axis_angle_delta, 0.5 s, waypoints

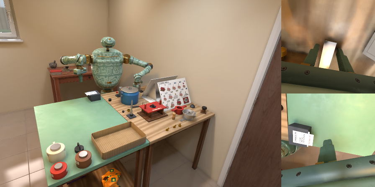R 539 -340 267, -1 0 -100, 65 -76 -1, 0. L 389 289 14, 0 1 -100, 97 25 0, 45. Base. Camera 2074 -362 782, -85 36 -39, 36 93 6

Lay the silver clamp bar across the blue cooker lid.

right position: 0.0 0.0 0.0
left position: -0.2 0.5 0.0; gripper: 0.1
base: 0.0 0.0 0.0
